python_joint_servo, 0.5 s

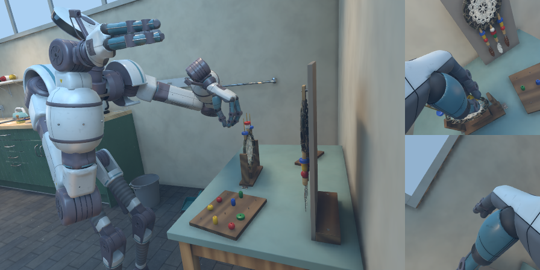R joints 68 14 4 132 19 -82 101, 739 -226 596, 73 68 3, 68 -72 -9, 119, tips 21 -14 152, 30 130 154, 6 130 155. L joints 77 49 -39 130 43 -104 60, 648 208 277, 1 0 -100, -99 -12 -1, 3, tips 22 -47 153, 33 -67 154, 9 -73 155. Torso joints 423. Base. Camera 1161 -660 501, -58 77 -25, 81 57 -13
right.servo_j([1.184, 0.253, 0.074, 2.305, 0.334, -1.434, 1.757])
right.gripper.move(0.119)
right.move_thumb(0.021, -0.014, 0.152)
right.move_index(0.030, 0.130, 0.154)
right.move_middle(0.006, 0.130, 0.155)
left.servo_j([1.350, 0.857, -0.679, 2.273, 0.753, -1.813, 1.045])
left.gripper.move(0.003)
left.move_thumb(0.022, -0.047, 0.153)
left.move_index(0.033, -0.067, 0.154)
left.move_middle(0.009, -0.073, 0.155)
torso.move(0.423)
base.move(0.000, 0.000, 0.000)

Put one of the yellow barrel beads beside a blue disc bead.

right.servo_j([1.184, 0.253, 0.073, 2.304, 0.332, -1.434, 1.757])
left.servo_j([1.411, 1.051, -0.600, 2.204, 0.942, -1.724, 0.949])
left.gripper.move(0.000)
left.move_thumb(0.023, -0.057, 0.150)
left.move_index(0.032, -0.064, 0.153)
left.move_middle(0.008, -0.064, 0.151)
